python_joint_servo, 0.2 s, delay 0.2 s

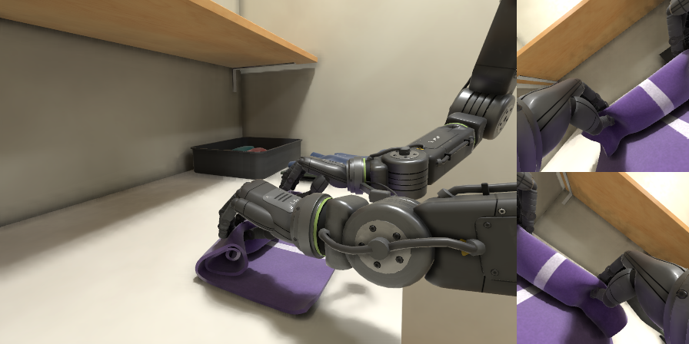R joints 8 16 -66 88 -78 -55 106, 447 22 64, 72 16 -68, 68 2 73, 6, tips 15 23 104, 18 42 106, 3 41 107, -11 39 103, -23 40 92. L joints -21 12 -8 98 -1 9 14, 451 178 62, 72 -19 -67, -68 6 -73, 6, tips 14 -25 104, 18 -44 106, 3 -42 107, -12 -40 103, -23 -40 92. Torso joints 841. Base. Camera 260 481 220, 45 -86 -22, -89 -46 -1
right.servo_j([0.143, 0.272, -1.160, 1.540, -1.353, -0.960, 1.858])
right.gripper.move(0.006)
right.move_thumb(0.015, 0.023, 0.104)
right.move_index(0.018, 0.042, 0.106)
right.move_middle(0.003, 0.041, 0.107)
right.move_ring(-0.011, 0.039, 0.103)
right.move_little(-0.023, 0.040, 0.092)
left.servo_j([-0.367, 0.204, -0.132, 1.712, -0.018, 0.159, 0.247])
left.gripper.move(0.006)
left.move_thumb(0.014, -0.025, 0.104)
left.move_index(0.018, -0.044, 0.106)
left.move_middle(0.003, -0.042, 0.107)
left.move_ring(-0.012, -0.040, 0.103)
left.move_little(-0.023, -0.040, 0.092)
torso.move(0.841)
base.move(0.000, 0.000, 0.000)

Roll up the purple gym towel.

right.servo_j([0.103, 0.290, -1.211, 1.555, -1.389, -1.015, 1.886])
right.gripper.move(0.000)
right.move_thumb(0.019, 0.065, 0.080)
right.move_index(0.014, 0.016, 0.090)
right.move_middle(0.005, 0.027, 0.098)
right.move_ring(-0.010, 0.038, 0.102)
right.move_little(-0.023, 0.041, 0.092)
left.servo_j([-0.454, 0.198, -0.122, 1.738, -0.025, 0.195, 0.234])
left.gripper.move(0.000)
left.move_thumb(0.019, -0.065, 0.081)
left.move_index(0.014, -0.016, 0.090)
left.move_middle(0.005, -0.026, 0.097)
left.move_ring(-0.011, -0.039, 0.102)
